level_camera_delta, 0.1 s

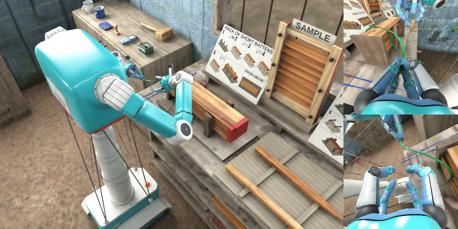R -133 1066 1272, -64 58 51, 54 81 -24, 36, tips 0 -25 123, 25 0 123, 0 25 123, -24 0 123. L -243 1117 1415, 75 21 -63, -35 -68 -64, 0, tips 0 5 125, 6 0 128, 0 -6 128, -6 0 128. Base. Camera 2093, -4 71 70, 100 6 0

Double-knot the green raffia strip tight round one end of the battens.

R492505522495500511501t500500500i500500500m500500500r500500500 L500500500500500500500t500482489i470500482m500531481r531500482 B500500500
